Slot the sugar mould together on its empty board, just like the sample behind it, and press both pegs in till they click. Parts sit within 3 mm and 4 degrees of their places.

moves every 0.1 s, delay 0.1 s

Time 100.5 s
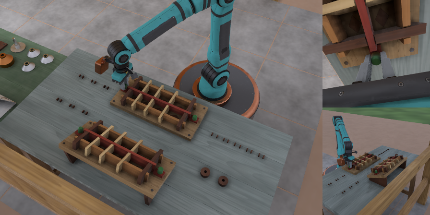C553 R457782487500600500452500412020

R501511500
R501511500
R501509500
R501507500
R501506500
R501504500
R501501500
R501499500
R501497500
hold
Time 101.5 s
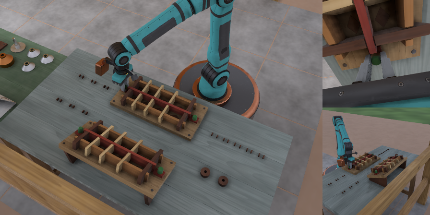C553 R457784487500600501452501412020

hold
R501497500500500500519
hold
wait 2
R501498500
R501489500
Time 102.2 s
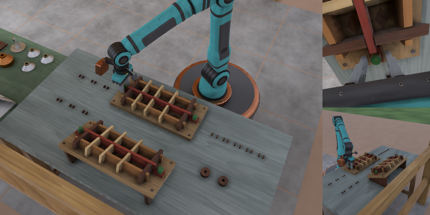C553 R457783487500600501452501412039

R501478500500500500540
R501462501500500500540
R501450501500500500540
R501442501500500500539
R501440500
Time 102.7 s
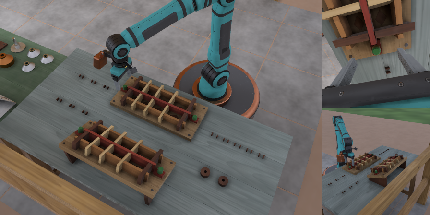C553 R457767487500600500452501412110

R501448500
R501458500
R501474500
hold
hold
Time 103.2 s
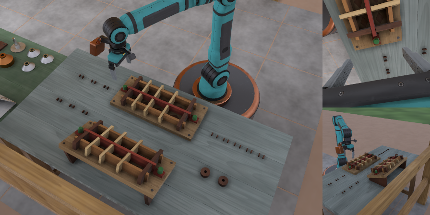C553 R457751487500600501452501412110

hold
hold
hold
hold
hold
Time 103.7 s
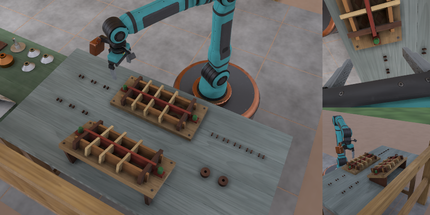C553 R457751487500600501452501412110

hold
hold
hold
hold
hold
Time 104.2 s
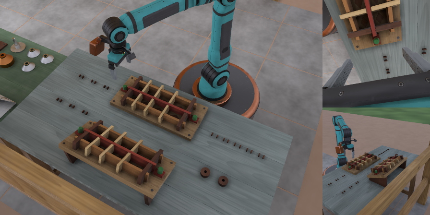C553 R457751487500600501452501412110

done
